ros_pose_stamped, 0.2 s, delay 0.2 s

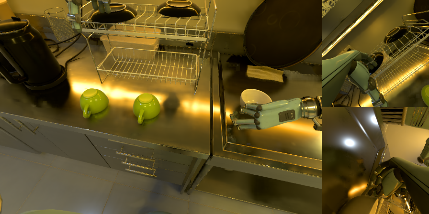R 529 -206 24, 76 38 -53, -56 80 -22, 28, tips 17 67 125, 26 112 127, 7 110 127, -10 63 64, -21 61 57. L 494 270 328, 0 0 -100, -100 0 0, 108, tips 16 -23 126, 25 -155 127, 6 -155 127, -11 -156 122, -28 -156 103. Camera 133 17 457, 63 14 -76, 22 -98 0
right_pose: {position: {x: 0.5288, y: -0.2065, z: 0.0238}, orientation: {x: -0.313, y: 0.817, z: 0.049, w: 0.482}}
right_gripper: {position: 0.0278}
right_thumb: {thumb_x: 0.0168, thumb_y: 0.0671, thumb_z: 0.1251}
right_index: {index_x: 0.0262, index_y: 0.1125, index_z: 0.1272}
right_middle: {middle_x: 0.0065, middle_y: 0.1102, middle_z: 0.1273}
right_ring: {ring_x: -0.0095, ring_y: 0.0633, ring_z: 0.0638}
right_little: {little_x: -0.0215, little_y: 0.0610, little_z: 0.0574}
left_pose: {position: {x: 0.4944, y: 0.2700, z: 0.3281}, orientation: {x: 0.707, y: -0.707, z: 0.000, w: 0.001}}
left_gripper: {position: 0.1080}
left_thumb: {thumb_x: 0.0161, thumb_y: -0.0228, thumb_z: 0.1263}
left_index: {index_x: 0.0249, index_y: -0.1552, index_z: 0.1273}
left_middle: {middle_x: 0.0065, middle_y: -0.1551, middle_z: 0.1273}
left_ring: {ring_x: -0.0113, ring_y: -0.1558, ring_z: 0.1224}
left_little: {little_x: -0.0279, little_y: -0.1557, little_z: 0.1031}

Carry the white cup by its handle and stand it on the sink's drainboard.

right_pose: {position: {x: 0.5267, y: -0.2035, z: 0.0227}, orientation: {x: -0.313, y: 0.817, z: 0.050, w: 0.481}}
right_gripper: {position: 0.0271}
right_thumb: {thumb_x: 0.0160, thumb_y: 0.0664, thumb_z: 0.1267}
right_index: {index_x: 0.0259, index_y: 0.1107, index_z: 0.1270}
right_middle: {middle_x: 0.0068, middle_y: 0.1107, middle_z: 0.1273}
right_ring: {ring_x: -0.0097, ring_y: 0.0642, ring_z: 0.0698}
right_little: {little_x: -0.0199, little_y: 0.0607, little_z: 0.0620}
left_pose: {position: {x: 0.4946, y: 0.2701, z: 0.3281}, orientation: {x: 0.707, y: -0.707, z: 0.000, w: 0.000}}
